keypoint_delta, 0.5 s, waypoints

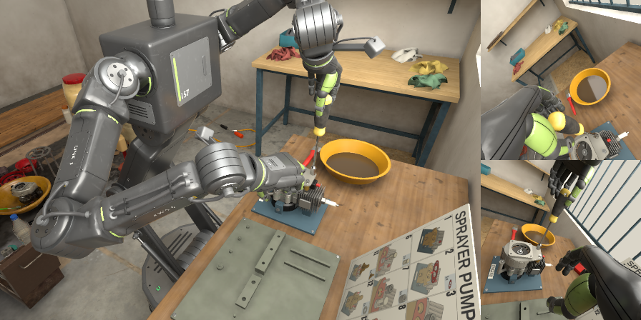R 72 435 482, 15 94 31, 83 -28 48, 46, tips 15 16 124, 24 77 126, 6 77 125, -10 40 66, -21 39 59. L 186 326 640, -1 100 1, -49 1 -87, 46, tips 15 -16 124, 21 -77 125, 4 -77 125, -12 -78 122, -27 -80 109. Base. Camera 1476, -1 60 80, 100 2 0

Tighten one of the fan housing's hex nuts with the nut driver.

R500500499497502499504499503t500500500i500500500m500500500r500500500l500500500 L501500499506501514492501488t500493500i500509500m500509500r500510500l500511500 B500500500
